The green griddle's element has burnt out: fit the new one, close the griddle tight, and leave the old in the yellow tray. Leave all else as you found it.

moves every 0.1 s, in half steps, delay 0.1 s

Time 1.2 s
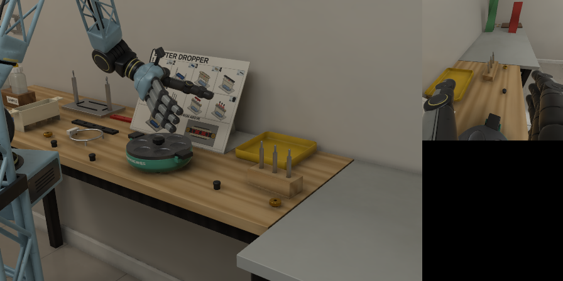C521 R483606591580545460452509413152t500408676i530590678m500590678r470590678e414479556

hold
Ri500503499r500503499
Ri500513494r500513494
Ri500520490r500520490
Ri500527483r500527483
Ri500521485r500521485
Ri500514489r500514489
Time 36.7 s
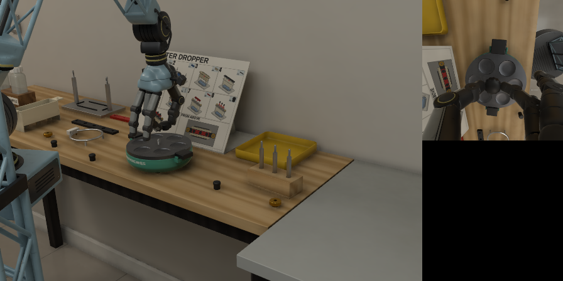C521 R466622609509599506423511437029t500473675i530595677m500525678r470594676e415475530

R554474457516558487500m500482494
R555474455520556489500
R553474454522556489500
R553476454524556490500m500483494
R555476455523556491500
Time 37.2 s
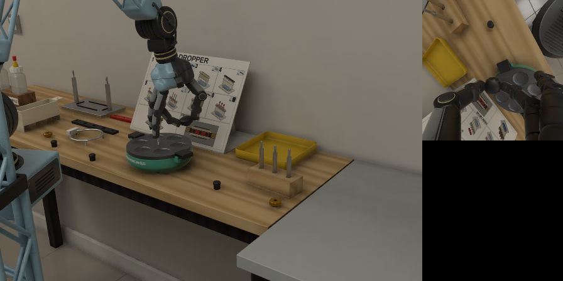C521 R481615597525596515404527490029t500473675i530594677m500525678r470594676e402470528

R557482452522558496500
R560486452522562500500
R564492449522564503500
R564496449521564505500
R566496451520564506500
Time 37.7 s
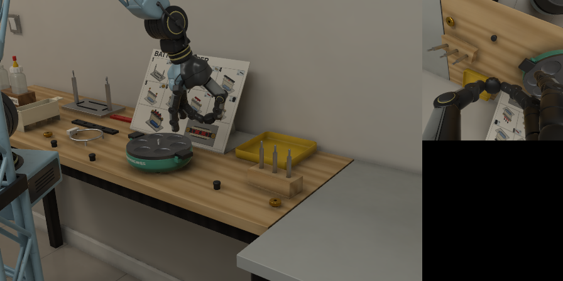C521 R498612584535592517417522550029t500473675i530594677m500525678r470594676e402470527

R563496451518562505500
R564498449519562504500
R564498449521564505500
R564496449521564505500
R566496451522562503500
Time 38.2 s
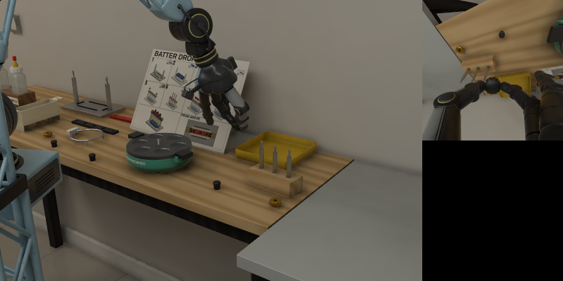C521 R514611571538591513455506589029t500473675i530594677m500525678r470594676e408472527

R564498449522562503500
R563500451522562503500
R562504453520562509500
R561510454520560516500
R561514454517556521500
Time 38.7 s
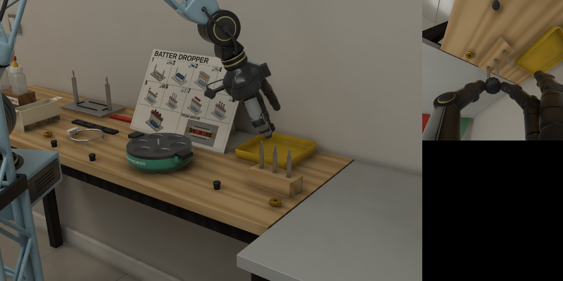C521 R534611557538592508520483596029t500473675i530594677m500525678r470594676e421477528

R558518458514554522500
R556518461511554522500e572540501
R556520461510554524500e574544502
R557520457509554523500
R557520459504554522500
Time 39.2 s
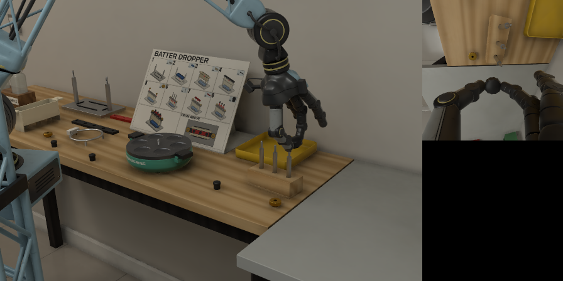C521 R550616545520598504570483569029t500473675i530594677m500525678r470594676e440489530

R557520459502556521500
R556524461501554520500
R545546466500546517500
R533570477498534513500
R519592486498518506500
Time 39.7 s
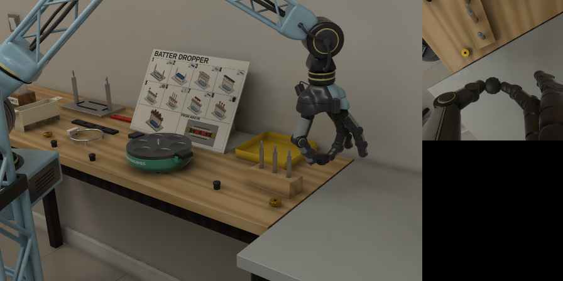C521 R562623535503600501595497531029t500473675i530594677m500525678r470594676e457503533

R508604496
R498594499
R497574501
R497548501
R498528499
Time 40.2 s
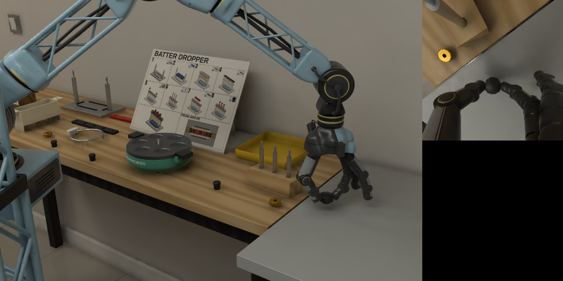C521 R565648534500600500597500523029t500473675i530594677m500525678r470594676e468516534

R500510500
hold
hold
R498500499
R498504499500502500500
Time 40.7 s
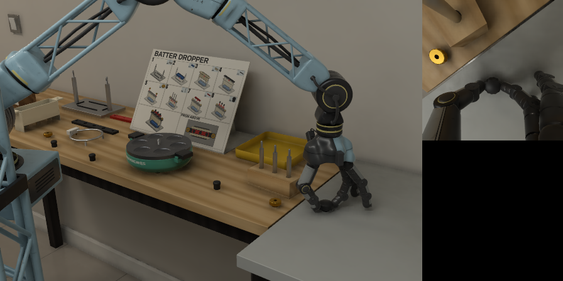C521 R565652534501600500597500523029t500473675i530594677m500525678r470594676e469517534

R500508500
R500498500500498500500
R500498500500498500500
hold
hold
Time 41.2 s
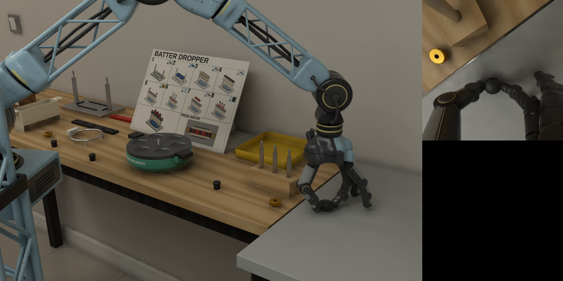C521 R565652534501600500597499523029t500473675i530594677m500525678r470594676e469517534

hold
hold
R500500500500502500500t500507498m500489497
Rt500502499m500497499
Rt500499500m500501500
hold
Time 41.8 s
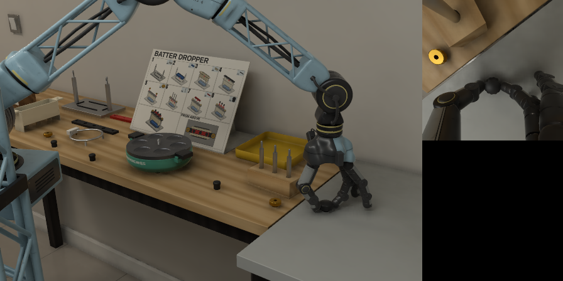C521 R565652534501600500597499522032t500472676i530594677m500527678r470594676e469517535

Rt500499500
R498496499t500499500m500501500
R498474499t500496500i500502499m500503500r500502499
R500448500t500491500i500514493m500508500r500513493
R498418503i500520488r500517491
R494402505500498500500i500520487r500521487
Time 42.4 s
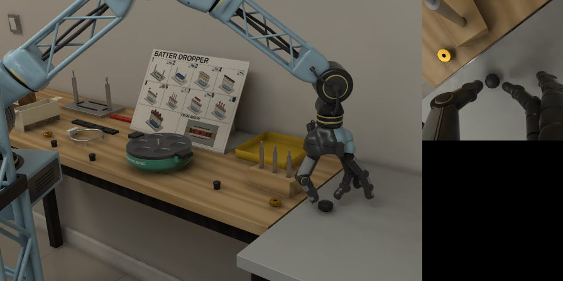C521 R565641534501600500597499522046t500465676i530606671m500534678r470605671e465512534

R480398515502496494500t500498500i500514490r500517489
R461408529502496489500i500511491r500513491
R443430543503494485500i500507494r500507494
R434454554505492482500r500503497
R430468556505492479500r500502498
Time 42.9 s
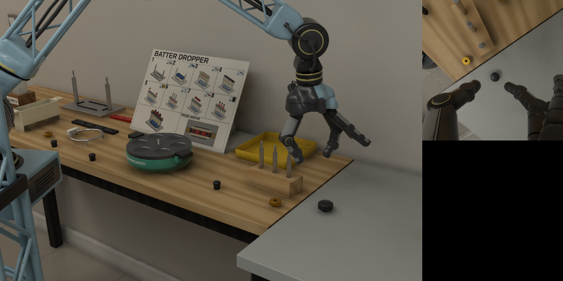C521 R554620543513599503595487527050t500463676i530623658m500536678r470621660e445493535

R427472557503492478500i500502499r500505496
R426472558503492478500
R427474557505492479500r500503497
R424474557505492479500
R422476560503492482500
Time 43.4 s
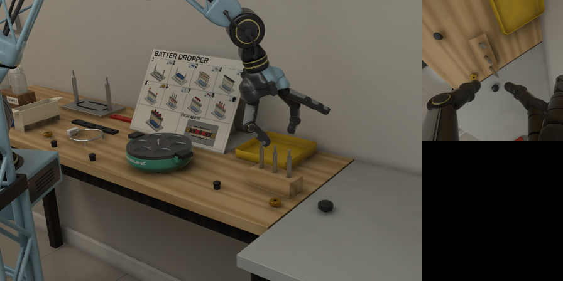C521 R534613558534594509588465533050t500463676i530625657m500536678r470625657e420477536

R417482564502490487500
R416488569503490492500
R415494570503490499500
R414498572502490504500
R412500571501488506500
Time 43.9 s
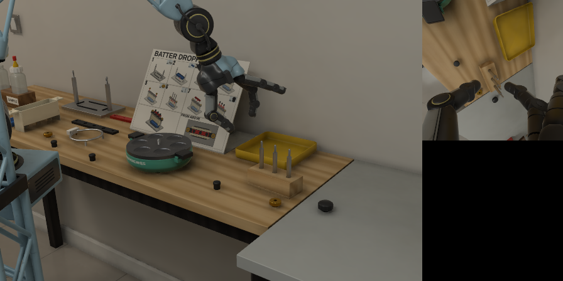C521 R510610577539591514582459540050t500463676i530625657m500536678r470625657e401471538

R413500569501488506500
R415500570503488507500
R414502572503488507500
R414502572503488507500
R414504572502488508500
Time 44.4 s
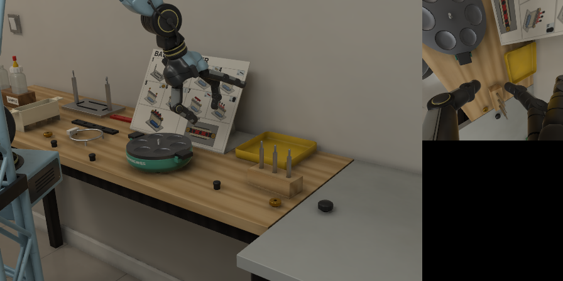C521 R489610594533592519579462548050t500463676i530625657m500536678r470625657e392469538

R415508570499490509500
R417514571496490509500
R419520568492490512500
R423524566491490513500
R426528565490490515500
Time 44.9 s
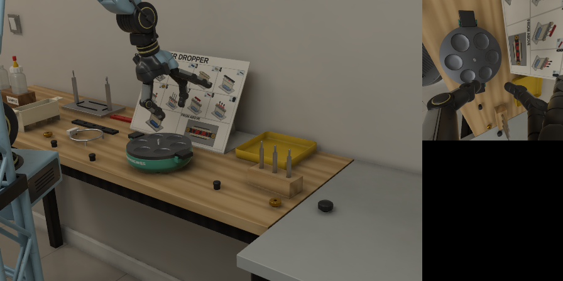C521 R463614615522596517577472558050t500463676i530625657m500536678r470625657e388469543

R427530564487490515500e527512543
R427532564487492515500
R428530562487492515500
R429530560489490516500
R437530556490492515500
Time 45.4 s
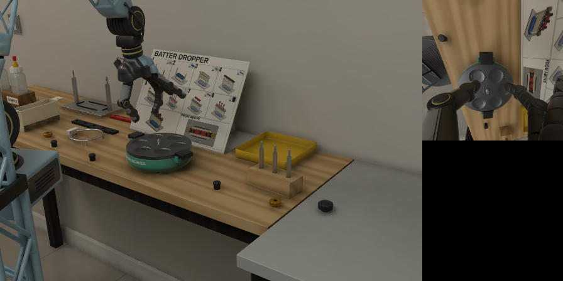C521 R445622630510599507574488566050t500463676i530625657m500536678r470625656e393472554

R456528540493494510500
R472524522498496506500
R487516508499498504500
R496506502
R499502502
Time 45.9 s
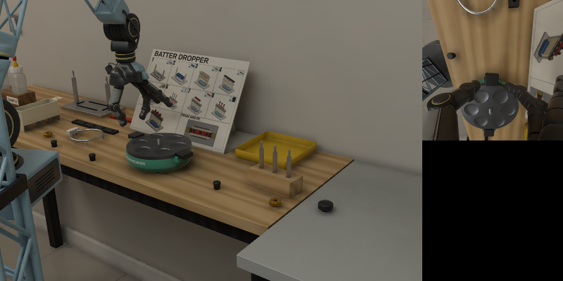C521 R435628638503600502572497569050t500463676i530625657m500536678r470625656e398476564

hold
hold
R500518500
R497536501
R497546501
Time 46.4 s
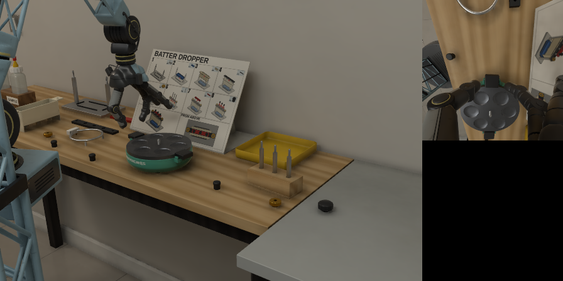C521 R435632638502600502572497569050t500463676i530625657m500536678r470625656e399477567

R498544499500498500500
R498538499
R500528500
hold
R500502500
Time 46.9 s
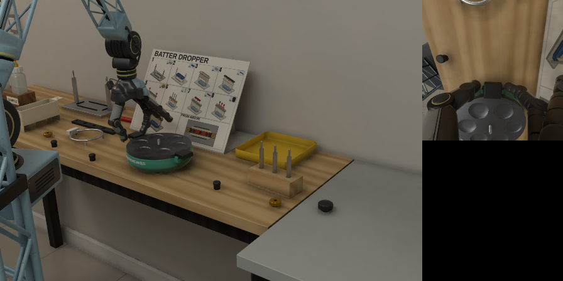C521 R435641638502600502572497570050t500463676i530625657m500536678r470625656e403481572

hold
hold
Rt500503500m500496500
Rt500507500m500493500
Rt500510500m500490500
Rt500511500m500489500
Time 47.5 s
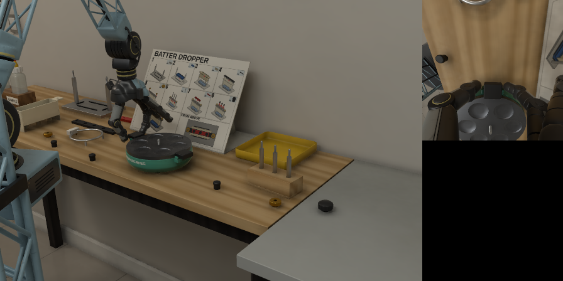C521 R435641638502600502572497570041t500466676i530625657m500531678r470625656e403481572

Rt500501500i500499501m500496499r500499501
R500500500500502500500t500509496i500496503m500481493r500495505
Rt500519492i500493506m500466485r500493506
R498498499500500500500t500525489i500493506m500460481r500493506
R498482499i500492506m500462482r500492506
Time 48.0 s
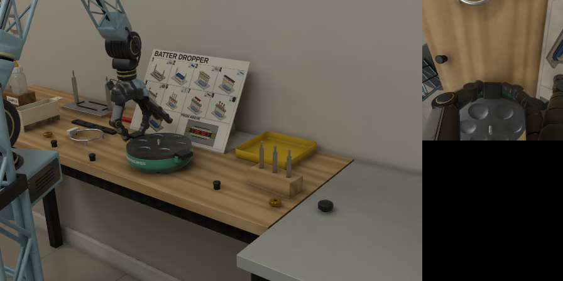C521 R435641638502600502572497569033t500471675i530620661m500527678r470620661e403481572

R500468500t500526490i500492506m500460481r500492506
R501460498i500492506r500492506
R501458498i500492505m500459481r500492505
R504458498i500492505r500492505
R503458495
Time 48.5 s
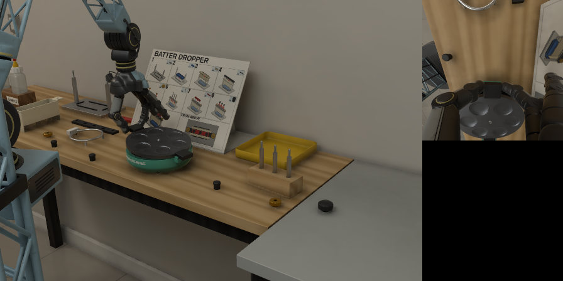C521 R435633638502600503572496569033t500471675i530609669m500528678r470609669e399478567

R506448495i500493504r500493504
R510436490
R520420478
R531410466i500497501r500497501
R543408455
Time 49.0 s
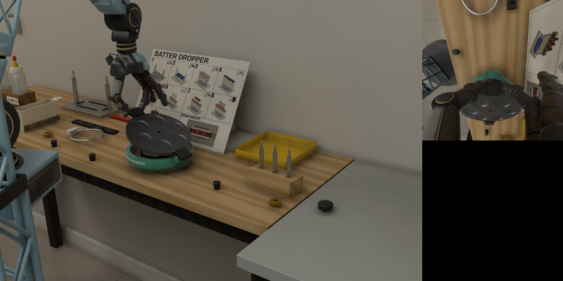C521 R439615634502600503572496569033t500471675i530600674m500527678r470600674e392471553

R551412448i500498501r500497501
R557420442i500497501r500496501
R560426437
R564436432
R569444428498498499500
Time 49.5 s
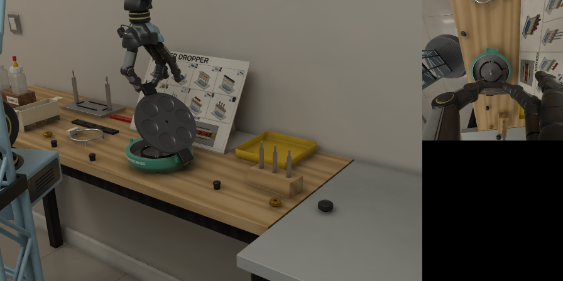C521 R454593618502600503572496569033t500471675i530595676m500527678r470594676e385468540

R574454425
R572458423
R565446433
R555430441
R553424444498502499500
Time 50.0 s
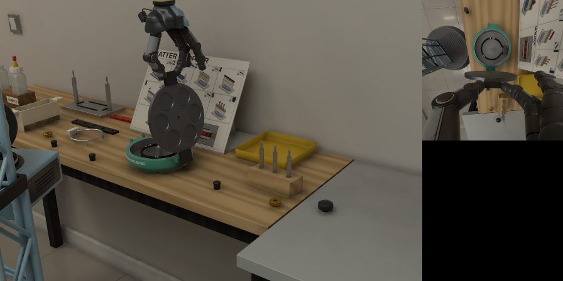C521 R471582601502600503571496570032t500471675i530595676m500527678r470594676e384467535

R559430443
R569456436498504499500
R579482428498506499500
R584494424498506499500
R584496424498506499500
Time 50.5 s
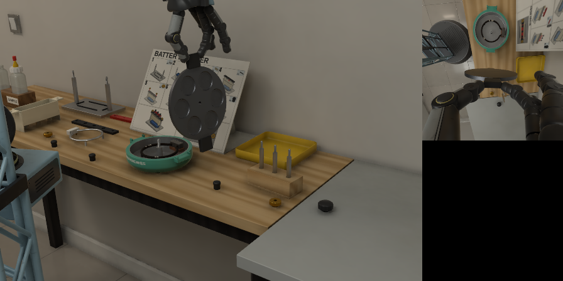C521 R491568582502600503574496567033t500471675i530595676m500527678r470594676e389468534

R581496425498506499500
R582496423498506499500e553512500
R582496423498506499500
R582496423499506497500
R583496426499506497500
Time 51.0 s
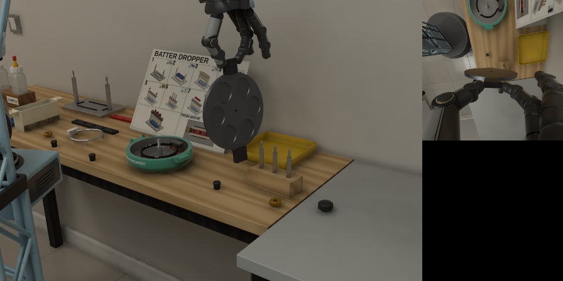C521 R512568563502600502577497563033t500471675i530595676m500527678r470594676e401471535

R583496426498506499500
R582496423498506499500
R582496423499506497500
R579496424499506497500
R581496425498506499500
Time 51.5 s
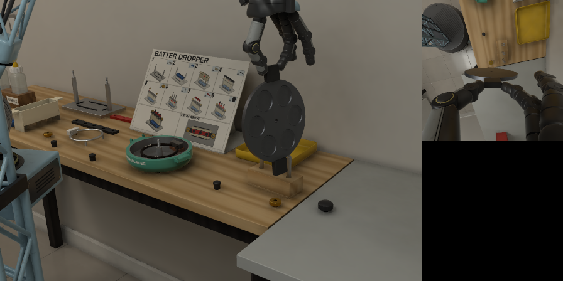C521 R535568542502600502581497559033t500471675i530595676m500527678r470594676e420477535

R581496425498506499500
R582496423499506497500
R582496423499506497500
R581496425499506497500
R581496425498506499500
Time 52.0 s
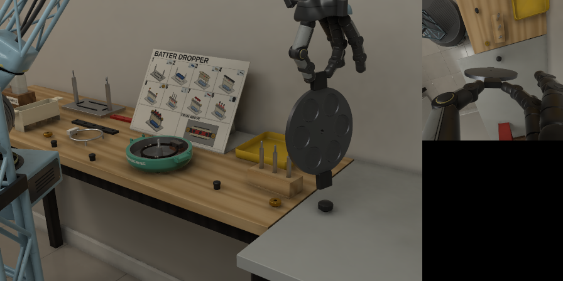C521 R560567519502600502584497554033t500471675i530595676m500527678r470594676e446493529

R578496425498506499500
R572498431499506497500
R566498439499506497500
R554510450
R543536462499502497500
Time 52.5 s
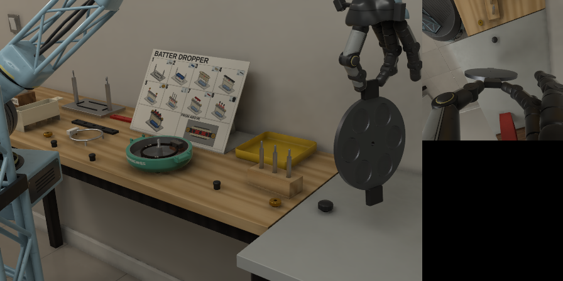C521 R579567502502600502587497550033t500471675i530595676m500527678r470594676e464510520

R525564478499502497500
R506586495
R490588518
R481572535
R469552556498500499500
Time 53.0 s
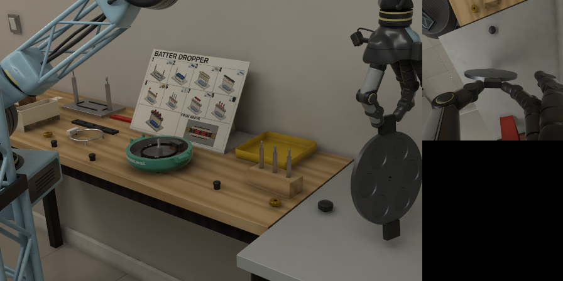C521 R585587498503600502587497548033t500471675i530595676m500527678r470594676e469516519

R457538577
R451550585
R453566586
R454578580
R458574578
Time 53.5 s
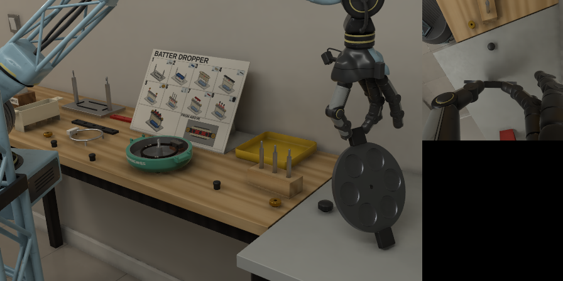C521 R573602520504600501587496548033t500471675i530595676m500527678r470594676e458504533

R459572574502500501500
R462580569
R466588559
R470594550
R477592540
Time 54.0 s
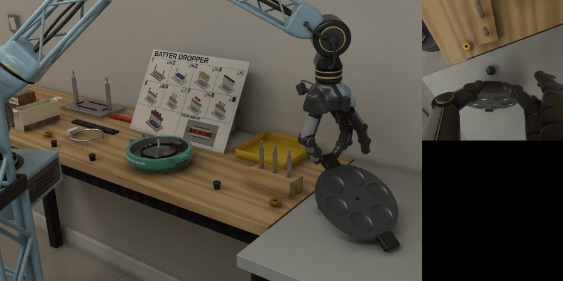C521 R563626538503600501587497548033t500471675i530595676m500527678r470594676e458505541

R482584529
R488568518
R492548512
R495528507
hold
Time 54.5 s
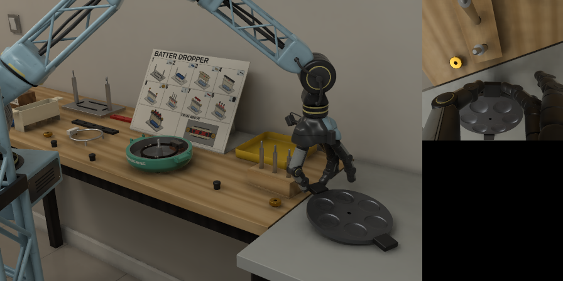C521 R559644544503600501587497548033t500471675i530595676m500527678r470594676e462510544

hold
R499502502
Rt500521493m500465485r500499501
Rt500477502i500497500m500513502r500495501
Rt500475502i500493502m500516503r500493502
Rt500475502i500492503
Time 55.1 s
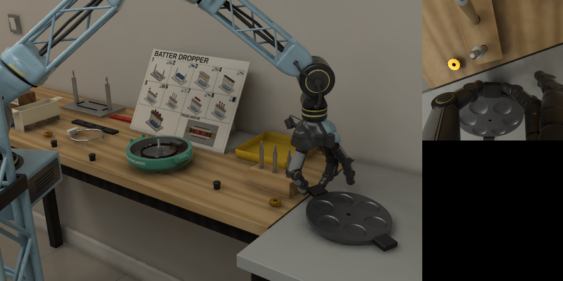C521 R559645544503600501587496548035t500469675i530594676m500527678r470593677e462510544

R500500500t500475499i500491503m500516501r500493501
Rt500476498i500493502m500517501r500494501
Ri500495501m500517500r500494501
Rt500489499i500496500m500517499r500494501
Ri500496500m500515498r500494501
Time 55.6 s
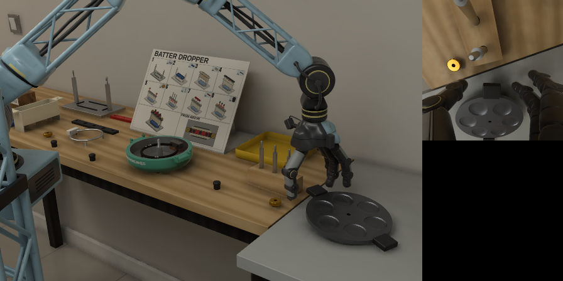C521 R559646544503600502587496549104t500430676i530582680m500557681r470582679e462510544

Rt500498500i500495500m500513497r500495500
Ri500495500m500508498r500495500
Ri500495500r500495500
Ri500495500r500495500
Ri500495500m500501500r500495499
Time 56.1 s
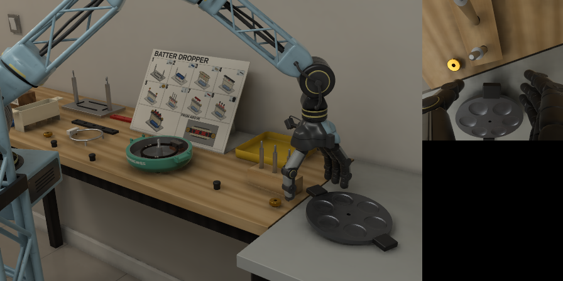C521 R559646544503600502587496549121t500427676i530573680m500572678r470572679e462510544

R500484500i500495500r500495499
R498462499i500495499r500495499
R488438506501504496500i500495499r500496500
R473424518501510491500i500495499
R455428530505516486500i500494499r500499500
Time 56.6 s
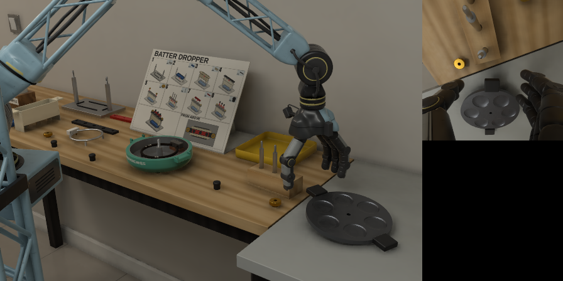C521 R557634546507600502589493545122t500427676i530565679m500572678r470565678e454502545

R442446538508520481500
R434462542508522478500
R432470546509524477500
R431474547512524479500
R430474544512522479500
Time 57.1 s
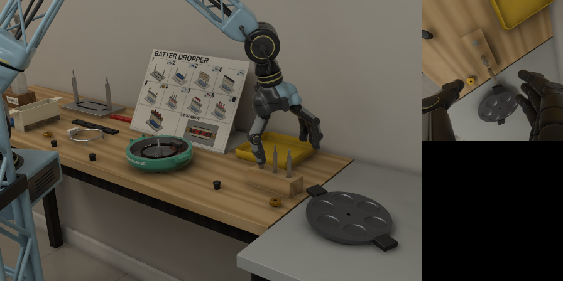C521 R542623556526596507593473526122t500427676i530561678m500572678r470565678e435487546

R425474548514524483500
R419476554516526487500
R417482557516526494500
R415488560516526501500
R415490563517526507500
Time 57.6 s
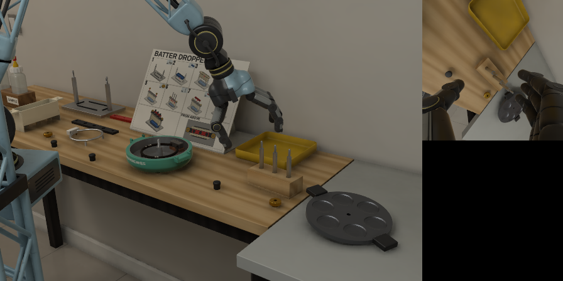C521 R518617572540591513592460496122t500427676i530561678m500572678r470565678e408474547

R415490560516526511500
R415490560517528514500
R415492560517528514500
R419496558513526514500e457490492
R424498554510524514500e467492492
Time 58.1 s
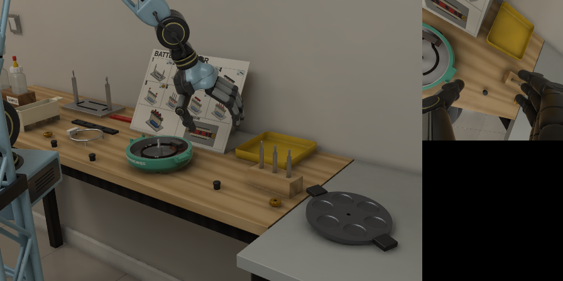C521 R494615589534592517590473466122t500427676i530561678m500572678r470565678e393470547

R429500553506524516500
R429504553501524520500
R429510553497524522500
R433514551496524524500
R436514551493524524500
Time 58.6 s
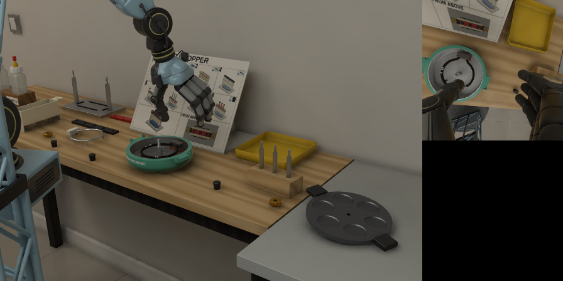C521 R474617603521597511583488445122t500427676i530561678m500572678r470565678e387470552

R435516552490524525500
R436522551489524524500
R442532545491522520500
R453540536491516516500
R474544521495510511500
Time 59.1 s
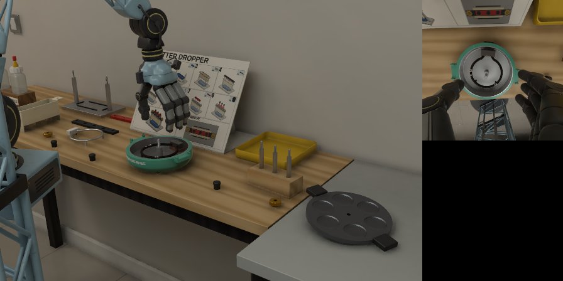C521 R458624614504600499571497429122t500427676i530561678m500572678r470565678e387475566

R490538508
R499522502
hold
R500502500
hold
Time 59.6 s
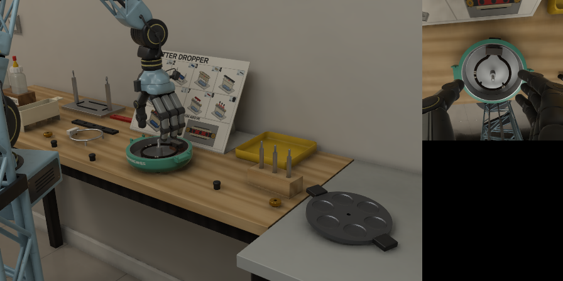C521 R456629616502600498569498428122t500427676i530561678m500572678r470565678e389477571

hold
hold
R503520499498500503500
R506540502493500507500
R507554505493500507500
R505556503495500504500
